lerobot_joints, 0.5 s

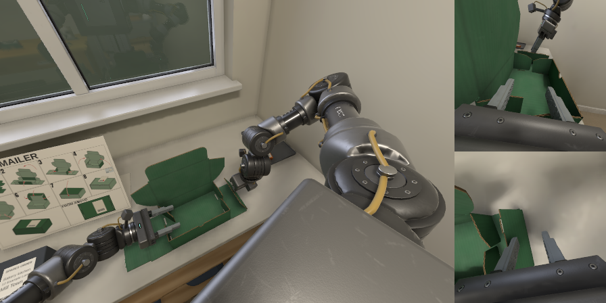R joints 79 65 -115 129 -57 -43 -20, 381 -395 836, 31 -8 -95, -26 -97 0, 44. L joints 57 11 -103 69 -6 37 -135, 454 -127 841, -23 -95 -20, -97 25 -7, 61. Torso joints 771. Base. Camera 105 -55 1470, 51 -49 -71, -69 -72 0
{"right_j1.pos": 78.7, "right_j2.pos": 64.9, "right_j3.pos": -115.4, "right_j4.pos": 129.2, "right_j5.pos": -57.1, "right_j6.pos": -43.4, "right_j7.pos": -19.5, "right_grip.pos": 40, "left_j1.pos": 56.9, "left_j2.pos": 11.4, "left_j3.pos": -102.8, "left_j4.pos": 68.6, "left_j5.pos": -6.2, "left_j6.pos": 37.1, "left_j7.pos": -134.8, "left_grip.pos": 55, "t1.pos": 771.2, "forward.pos": 0.0, "left.pos": 0.0, "turn_left.pos": 0.0}

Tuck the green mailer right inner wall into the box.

{"right_j1.pos": 76.9, "right_j2.pos": 65.6, "right_j3.pos": -117.1, "right_j4.pos": 117.6, "right_j5.pos": -50.3, "right_j6.pos": -31.9, "right_j7.pos": -31.1, "right_grip.pos": 40, "left_j1.pos": 55.5, "left_j2.pos": 10.7, "left_j3.pos": -103.3, "left_j4.pos": 66.1, "left_j5.pos": -6.0, "left_j6.pos": 37.9, "left_j7.pos": -135.6, "left_grip.pos": 56, "t1.pos": 769.7, "forward.pos": 0.0, "left.pos": 0.0, "turn_left.pos": 0.0}
